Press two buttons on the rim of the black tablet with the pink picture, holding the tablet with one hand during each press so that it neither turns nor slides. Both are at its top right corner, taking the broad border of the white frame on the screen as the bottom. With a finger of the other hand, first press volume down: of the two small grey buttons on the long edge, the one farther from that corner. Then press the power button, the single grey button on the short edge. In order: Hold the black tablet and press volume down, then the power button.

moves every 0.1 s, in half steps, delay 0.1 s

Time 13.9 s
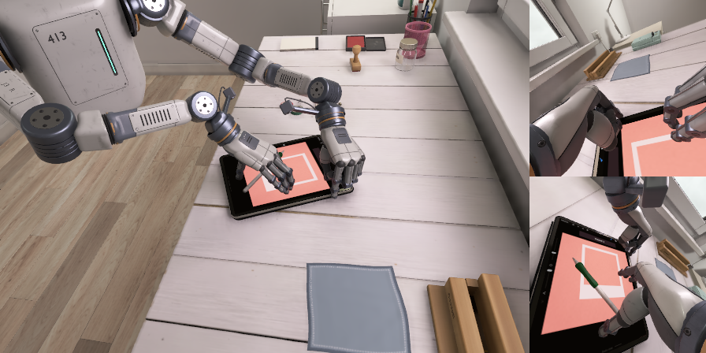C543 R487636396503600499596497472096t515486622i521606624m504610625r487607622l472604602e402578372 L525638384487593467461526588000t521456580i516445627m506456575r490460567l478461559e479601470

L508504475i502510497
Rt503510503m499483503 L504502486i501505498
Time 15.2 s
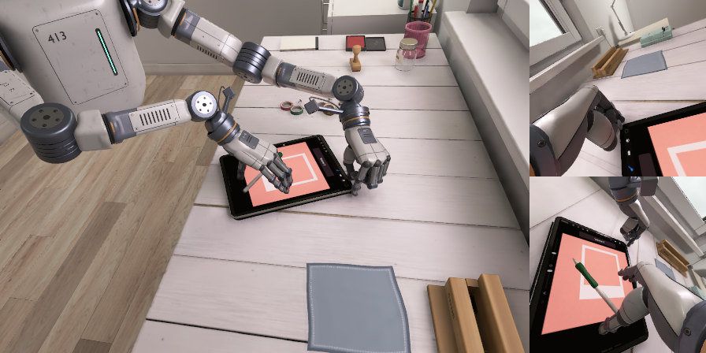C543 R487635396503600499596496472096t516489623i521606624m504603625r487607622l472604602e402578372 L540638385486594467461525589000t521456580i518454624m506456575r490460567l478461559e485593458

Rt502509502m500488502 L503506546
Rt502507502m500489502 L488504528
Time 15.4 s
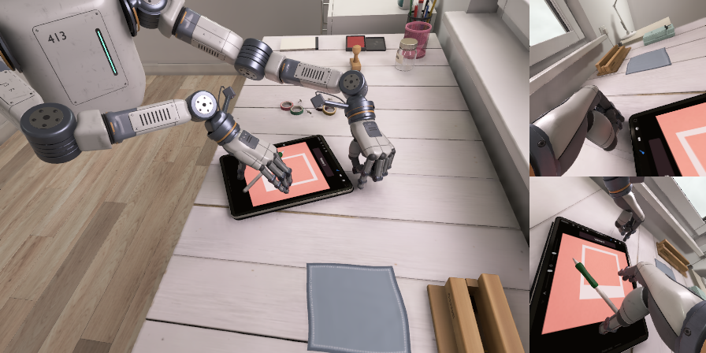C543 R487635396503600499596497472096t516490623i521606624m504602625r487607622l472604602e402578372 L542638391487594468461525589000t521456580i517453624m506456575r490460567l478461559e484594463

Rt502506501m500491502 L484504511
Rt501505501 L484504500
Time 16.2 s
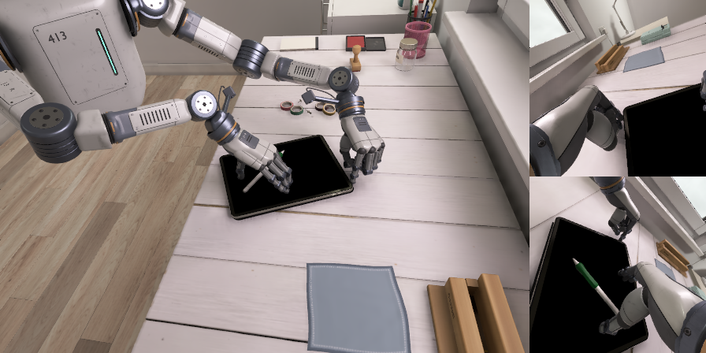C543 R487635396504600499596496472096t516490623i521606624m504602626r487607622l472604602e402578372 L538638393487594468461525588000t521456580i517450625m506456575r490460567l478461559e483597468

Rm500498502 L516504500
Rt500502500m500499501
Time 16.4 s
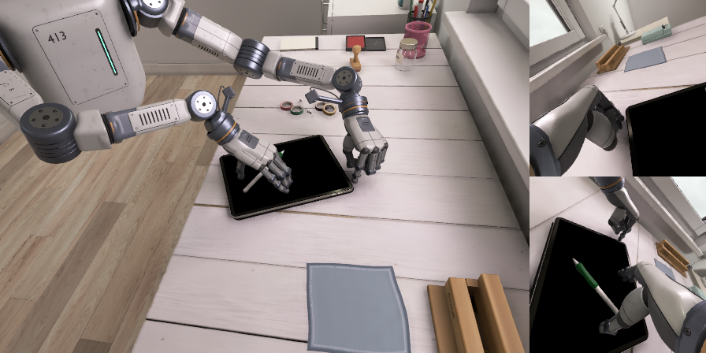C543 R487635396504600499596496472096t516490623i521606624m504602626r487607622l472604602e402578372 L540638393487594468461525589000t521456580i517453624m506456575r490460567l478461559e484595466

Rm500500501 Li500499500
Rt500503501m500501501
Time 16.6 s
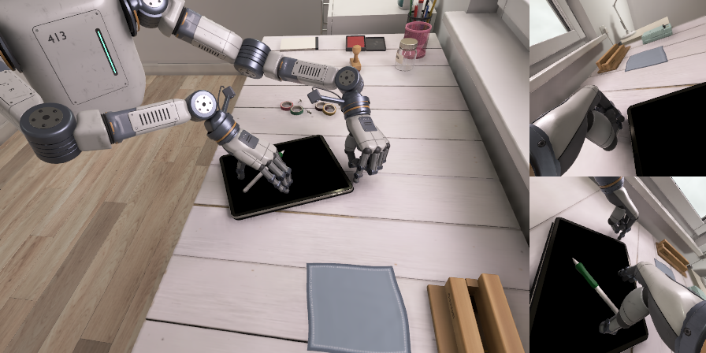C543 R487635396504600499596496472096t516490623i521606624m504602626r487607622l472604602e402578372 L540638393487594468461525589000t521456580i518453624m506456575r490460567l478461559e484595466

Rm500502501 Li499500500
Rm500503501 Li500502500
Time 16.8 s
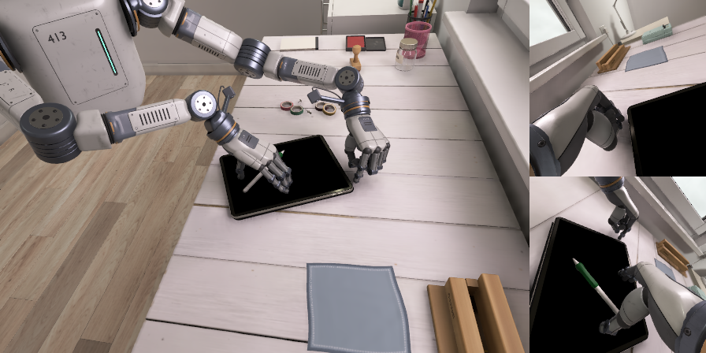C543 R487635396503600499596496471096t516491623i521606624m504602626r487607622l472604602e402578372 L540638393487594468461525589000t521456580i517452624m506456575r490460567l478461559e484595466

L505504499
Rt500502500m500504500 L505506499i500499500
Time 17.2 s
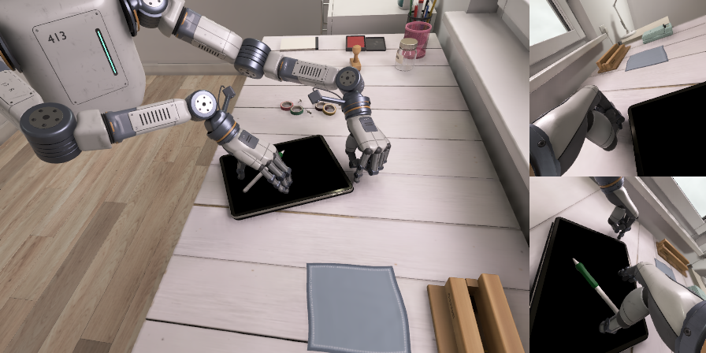C543 R487635396503600499596497471096t516491623i521606624m504603626r487607622l472604602e402578372 L540639393487594468461525589000t521456580i518454624m506456575r490460567l478461559e484595465

Rm499506500
hold
R495516497m499507500 L503494499
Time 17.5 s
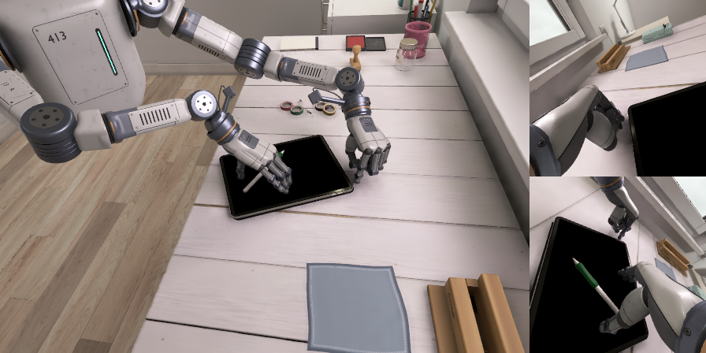C543 R487635396503600499596497471096t516491623i521606624m504604625r487607622l472604602e402578372 L540639393487594468461525589000t521456580i518453624m506456575r490460567l478461559e484595465

R495492497m500506500 L504470500
R495460497t500501500m500505500 L505442503
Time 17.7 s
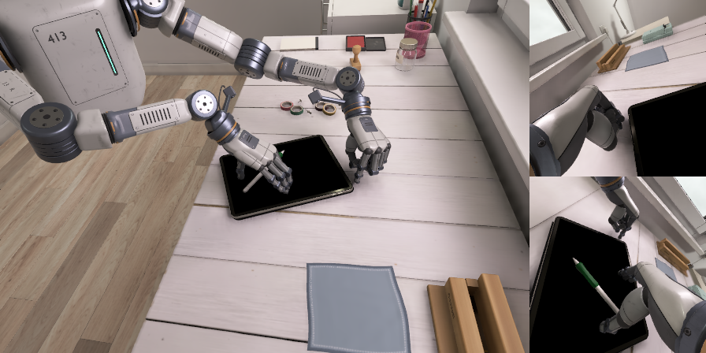C543 R486635396502600499596498471096t516492623i521606624m504608625r487607622l472604602e402577372 L541637393487594468461525589000t521456580i518453624m506456575r490460567l478461559e484595466

R496418500t500498500m501500500 L500414507
R491396504t499496500m500497500 L494400518
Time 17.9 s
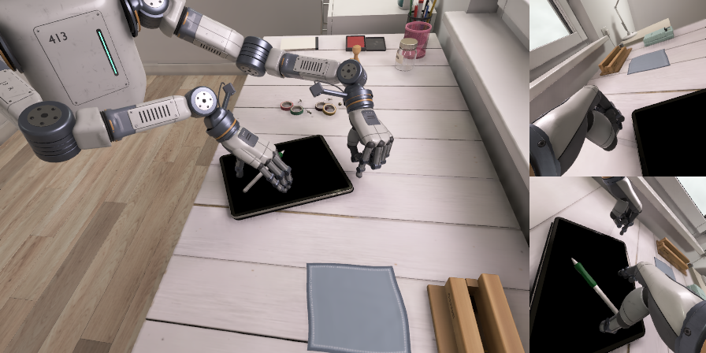C543 R486629396500600500596500471096t516492623i521606624m504610625r487607622l472604602e402572370 L541630394487594468461525589000t521456580i518453624m506456575r490460567l478461559e486592468

R482392508m500496500 L489402535
R476402509 L483418544
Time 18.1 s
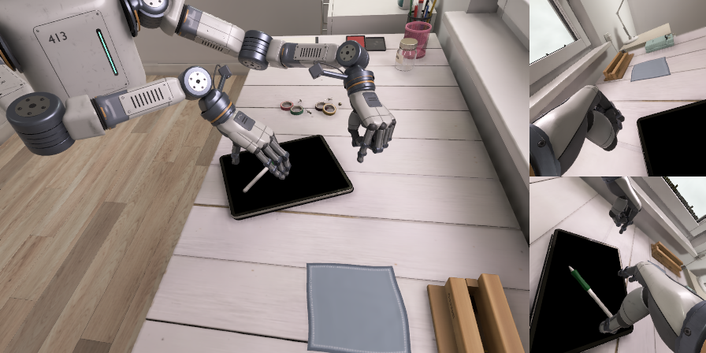C543 R485617396500600500596500471096t515489623i521606624m504608625r487607622l472604602e402566368 L540618396487594468461525589000t521456580i518453624m506456575r490460567l478461559e487590474

R475430506e491448483 L485444537e502478548
R481460505e491460488 L490472524
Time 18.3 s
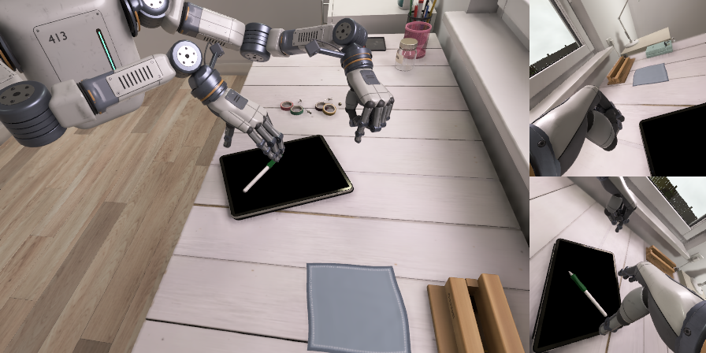C543 R482607397500600500596500471096t515488623i521606624m504607625r487607622l472604602e401560366 L539610401487594468461525589000t521456580i518453624m506456575r490460567l478461559e487587479

R492484502e494482494 L497490512
R499496502
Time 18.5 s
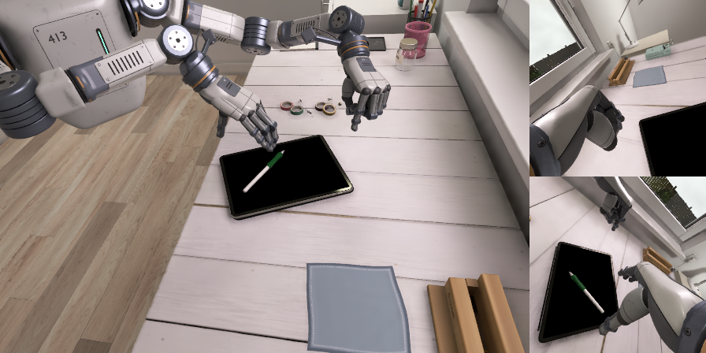C543 R480604398500600500596500471096t515488623i521606624m504607625r487607622l472604602e400558365 L538608403487594468461525589000t521456580i518453624m506456575r490460567l478461559e487587481

hold
hold
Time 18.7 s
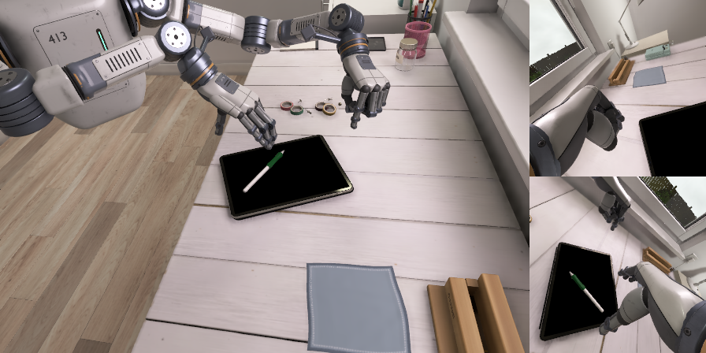C543 R480604398500600500596500471096t515488623i521606624m504607625r487607622l472604602e400558365 L538607403487594468461525589000t521456580i518453624m506456575r490460567l478461559e487586481

hold
hold
L498500499
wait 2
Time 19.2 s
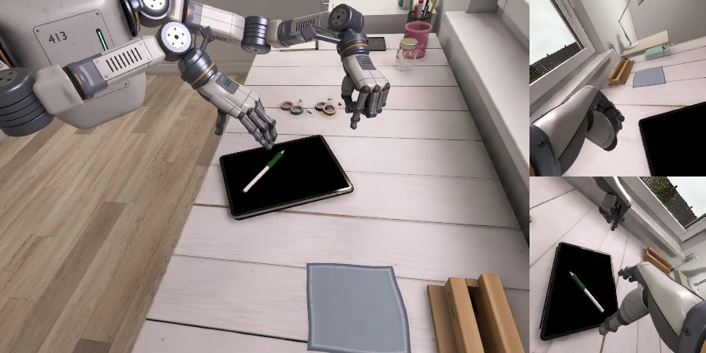C543 R480604398500600500596500471096t515488623i521606624m504607625r487607622l472604602e400558365 L538607403487594468461525589000t521456580i518453624m506456575r490460567l478461559e487586481

L499500502
hold
L500500500
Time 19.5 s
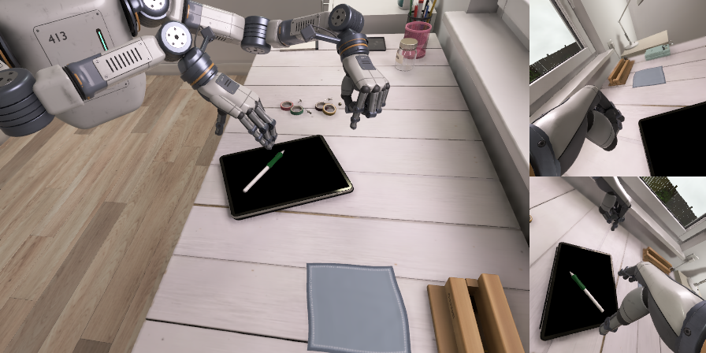C543 R480604398500600500596500471096t515488623i521606624m504607625r487607622l472604602e400558365 L538607403487594468461525589000t521456580i518453624m506456575r490460567l478461559e487586481

hold
hold
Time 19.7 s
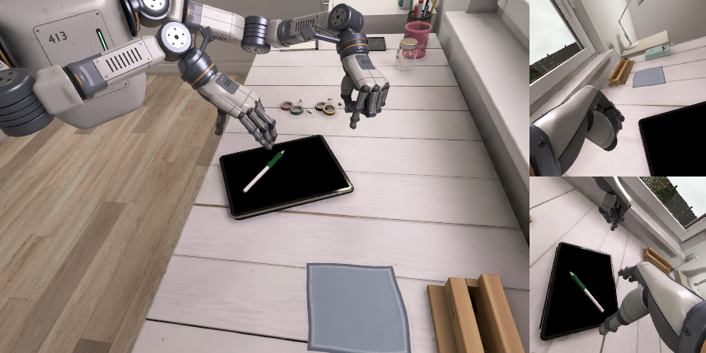C543 R480604398500600500596500471096t515488623i521606624m504607625r487607622l472604602e400558365 L538607403487594468461525589000t521456580i518453624m506456575r490460567l478461559e487586481

L500500500
hold
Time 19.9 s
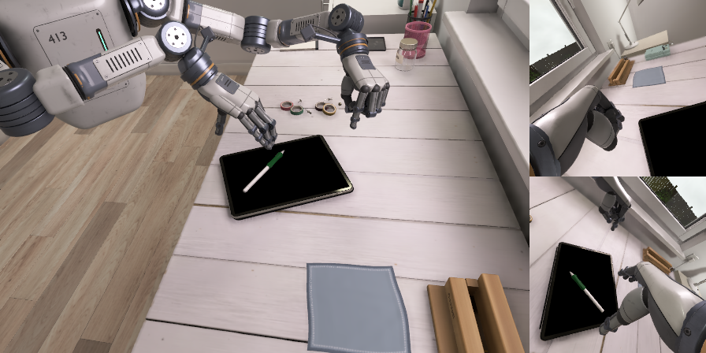C543 R480604398500600500596500471096t515488623i521606624m504607625r487607622l472604602e400558365 L538607403487594468461525589000t521456580i518453624m506456575r490460567l478461559e487586481

hold
hold
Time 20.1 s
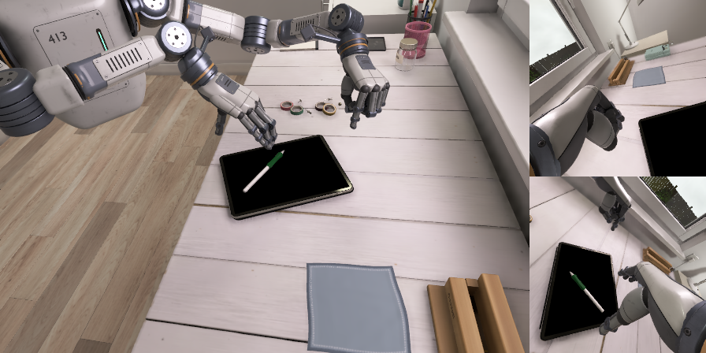C543 R480604398500600500596500471096t515488623i521606624m504607625r487607622l472604602e400558365 L538607403487594468461525589000t521456580i518453624m506456575r490460567l478461559e487586481

hold
hold
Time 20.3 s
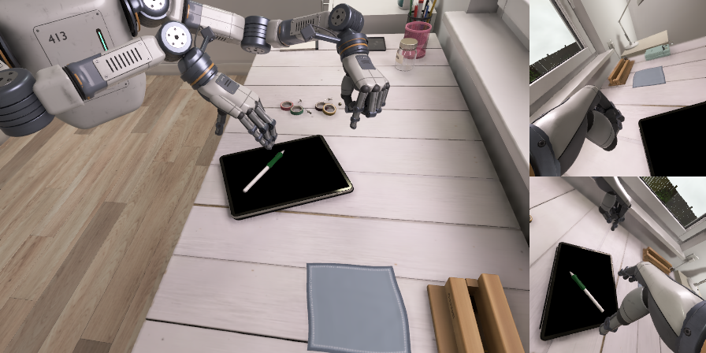C543 R480604398500600500596500471096t515488623i521606624m504607625r487607622l472604602e400558365 L538607403487594468461525589000t521456580i518453624m506456575r490460567l478461559e487586481

done
